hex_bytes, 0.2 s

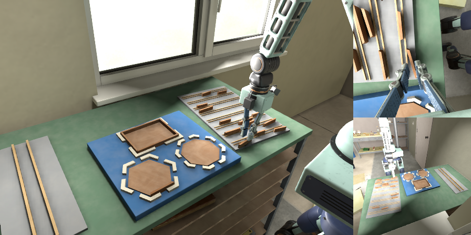R 292 558 754, 0 100 0, 64 0 -77, 17. Base. Camera 620, 2 55 83, 100 -4 0

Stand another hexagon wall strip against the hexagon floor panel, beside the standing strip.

7F78078B381A7EE7DEE07800800800
